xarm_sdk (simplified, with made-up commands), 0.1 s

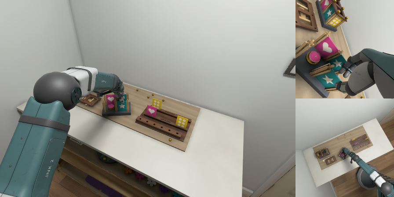R 485 -578 122, -12 -21 -97, 80 -60 4, 19, tips 15 30 124, 24 64 125, 7 64 125. Base. Camera -145 -155 724, 55 -56 -62, -69 -73 4
arm.set_servo_cartesian([484.7, -577.9, 122.3, 177.9, 13.7, 52.5])
arm.set_gripper_position(172)
arm.move_thumb(15.1, 29.6, 124.1)
arm.move_index(24.0, 64.0, 124.9)
arm.move_middle(6.8, 64.0, 125.1)
base.move(0.0, 0.0, 0.0)

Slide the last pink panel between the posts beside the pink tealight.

arm.set_servo_cartesian([472.4, -587.4, 146.3, 177.8, 12.5, 49.4])
arm.set_gripper_position(186)
arm.move_thumb(15.2, 28.5, 124.1)
arm.move_index(24.0, 65.0, 124.9)
arm.move_middle(6.7, 64.5, 125.1)
base.move(0.1, 0.0, 0.0)
